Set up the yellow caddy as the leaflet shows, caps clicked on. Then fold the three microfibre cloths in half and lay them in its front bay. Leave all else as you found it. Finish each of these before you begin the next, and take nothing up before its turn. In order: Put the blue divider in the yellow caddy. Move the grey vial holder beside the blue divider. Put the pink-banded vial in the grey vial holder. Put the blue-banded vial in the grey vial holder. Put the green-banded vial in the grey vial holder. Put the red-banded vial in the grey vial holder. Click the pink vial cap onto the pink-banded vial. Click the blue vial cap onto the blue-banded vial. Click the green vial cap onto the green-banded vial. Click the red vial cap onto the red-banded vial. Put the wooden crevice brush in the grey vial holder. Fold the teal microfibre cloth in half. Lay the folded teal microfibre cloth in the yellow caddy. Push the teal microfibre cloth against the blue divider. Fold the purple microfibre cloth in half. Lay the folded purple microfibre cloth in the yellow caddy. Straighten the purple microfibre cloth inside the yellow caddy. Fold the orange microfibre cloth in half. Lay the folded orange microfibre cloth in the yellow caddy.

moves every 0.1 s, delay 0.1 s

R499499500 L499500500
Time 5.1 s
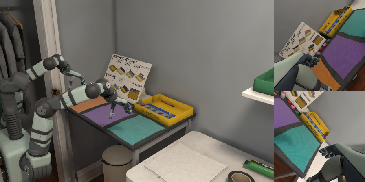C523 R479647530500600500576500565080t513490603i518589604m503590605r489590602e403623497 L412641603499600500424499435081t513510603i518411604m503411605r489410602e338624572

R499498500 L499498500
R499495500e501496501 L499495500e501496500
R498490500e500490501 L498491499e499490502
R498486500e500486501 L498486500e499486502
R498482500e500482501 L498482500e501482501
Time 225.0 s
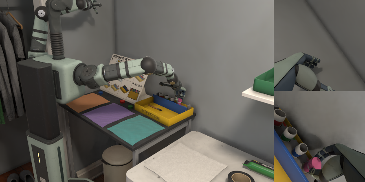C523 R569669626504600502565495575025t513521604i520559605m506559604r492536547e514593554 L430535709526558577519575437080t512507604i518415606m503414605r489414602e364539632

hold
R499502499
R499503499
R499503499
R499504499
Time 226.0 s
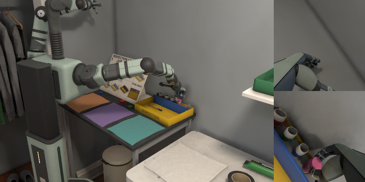C523 R569670627505600503565495575025t513521604i520559605m506559604r492536547e514593555 L429535709526558577519575437080t512507604i518415606m503414605r489414602e364539632

R499506498
R498506498
R498506498
R499507498
R499508498
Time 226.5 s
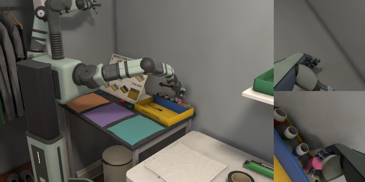C523 R569670627505600503565494575025t513521604i520559605m506559604r492536547e514593555 L429534709526558577519575437080t512507604i518415606m503414605r489414602e364539632

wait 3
Rt504527490
hold
hold
R498503498
R498499499
hold
hold
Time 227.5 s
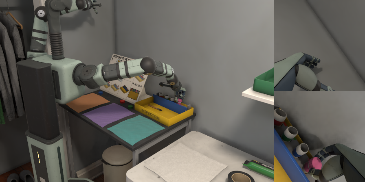C523 R569670627504600503565495575025t513521604i520559605m506559604r492536547e514593555 L430535709526558577519575437080t512507604i518415606m503414605r489414602e364539632

R498500499
hold
Rt503521493i498489497m499491497
Rt501507498i499496499m500497499
Rt500499500i500501500m501500500
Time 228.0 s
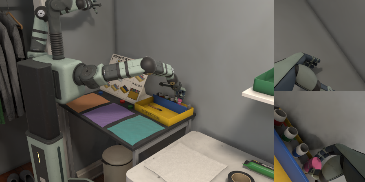C523 R569670627504600503565495575025t513521604i520559605m505559604r492536547e514593555 L430534709526558577519575437080t512507604i518415606m503414605r489414602e364539632

Rm501501500
Ri500501500m500501500
Rt500500499i500501500m500501500
Rt500498500i500503500m500503500
Rt500494500i500505500m500506500r500499502
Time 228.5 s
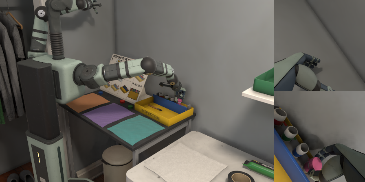C523 R569670627504600502565495575030t513518604i520561605m506561604r492536547e514593555 L430535709526558577519575437080t512507604i518415606m503414605r489414602e364539632

Rm500506500r500499504
Rt499497500i500502500m500503500r500499504
Rm500500501r500499505
Rm500498501r500499504
Rr500499504
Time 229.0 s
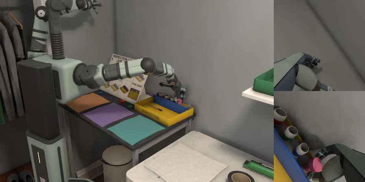C523 R569670627504600502565495575040t513513604i520565605m506567605r492535551e514593555 L430535709526558577519575437080t512507604i518415606m503414605r489414602e364539632

hold
hold
R498493499
R496487499
R490483497
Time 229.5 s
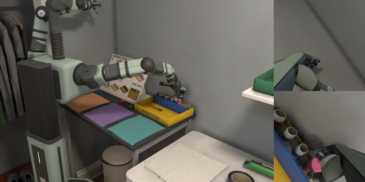C523 R569669627504600503565495576039t512513604i520565605m506565605r492534555e514593554 L430535709526558577519575437080t512507604i518415606m503414605r489414602e364539632

R484481495t500500501m500501500e497498484
R475484496500499500500
R468488500500497500500i500501500
R464492503500495501500
R463494505500495501500t500499500
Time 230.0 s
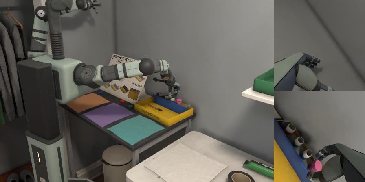C523 R557661626504600503563495577040t512513605i520566605m506566605r492534555e512592546 L430534709526558577519575437080t512507604i518415606m503414605r489414602e364539632

R462496506500495501500
R461497506500495501500i500501500m500501500
R461496506500495501500
R462496506501495501500t500499500m500501500
R462496506500495501500
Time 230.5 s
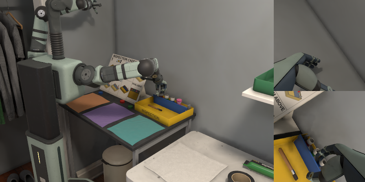C523 R536659629502600504556496583042t512512605i520567605m506567605r492534555e511592542 L430535709526558577519575437080t512507604i518415606m503414605r489414602e364539632

R462496506500495501500i500501500m500501500
R462497508500496501500
R462498509500497501500
R462500510e501488517
R463501511e500486523
